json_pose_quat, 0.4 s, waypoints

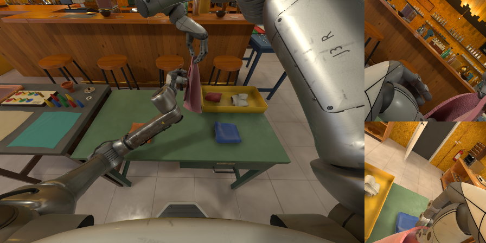R 679 -61 1187, -2 -7 -100, -31 -95 7, 0, tips 17 43 134, 25 58 135, 6 58 135, -11 53 132. L 702 -23 1093, 60 -78 -18, -79 -61 -1, 30, tips 15 -28 134, 24 -73 135, 6 -74 135, -11 -74 131. Base. Head 0 50. Camera 134 1 1415, 64 0 -77, 0 -100 0
{"right": {"position": [0.679, -0.061, 1.187], "rotation": [0.035, 0.987, -0.155, -0.007], "gripper": 0.000, "thumb": [0.017, 0.043, 0.134], "index": [0.025, 0.058, 0.135], "middle": [0.006, 0.058, 0.135], "ring": [-0.011, 0.053, 0.132]}, "left": {"position": [0.702, -0.023, 1.093], "rotation": [0.280, 0.688, -0.339, 0.577], "gripper": 0.030, "thumb": [0.015, -0.028, 0.134], "index": [0.024, -0.073, 0.135], "middle": [0.006, -0.074, 0.135], "ring": [-0.011, -0.074, 0.131]}, "base": [0.000, 0.000, 0.000], "head": [-0.002, 0.871]}

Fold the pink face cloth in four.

{"right": {"thumb": [0.018, 0.058, 0.128], "index": [0.023, 0.048, 0.131], "middle": [0.006, 0.055, 0.133]}, "left": {"gripper": 0.029, "index": [0.025, -0.074, 0.135]}}
